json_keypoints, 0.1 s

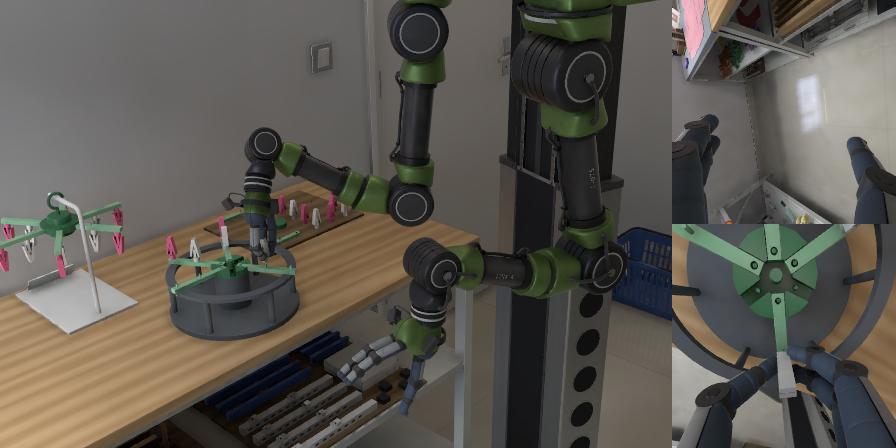R 417 -331 149, -6 -7 -100, -65 -75 9, 5, tips 0 -11 144, 12 11 146, -12 11 146. L 432 221 124, 71 0 -71, -71 0 -71, 126, tips 0 75 145, 12 -74 147, -12 -74 147. Base. Camera 967 1251 955, -38 -83 -41, -90 44 -5
{"right": {"points": [423.9, -323.3, 268.2, 425.2, -321.9, 147.6, 408.6, -340.9, 149.8], "thumb": [0.0, -11.5, 144.2], "index": [11.5, 11.4, 145.9], "middle": [-11.5, 10.5, 146.1]}, "left": {"points": [346.8, 220.2, 208.7, 380.0, 220.7, 72.2, 483.3, 220.8, 175.5], "thumb": [0.0, 75.2, 145.4], "index": [11.5, -74.1, 146.5], "middle": [-11.5, -74.1, 146.5]}, "base": [0.0, 0.0, 0.000]}

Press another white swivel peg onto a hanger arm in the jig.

{"right": {"points": [422.3, -324.2, 262.6, 423.2, -324.6, 142.2, 410.4, -339.8, 143.8], "thumb": [0.0, 3.6, 137.2], "index": [11.5, -2.4, 139.9], "middle": [-11.5, -3.3, 140.1]}, "left": {"points": [346.6, 220.1, 208.8, 379.9, 220.6, 72.3, 483.1, 220.7, 175.6]}, "base": [0.0, 0.1, 0.000]}
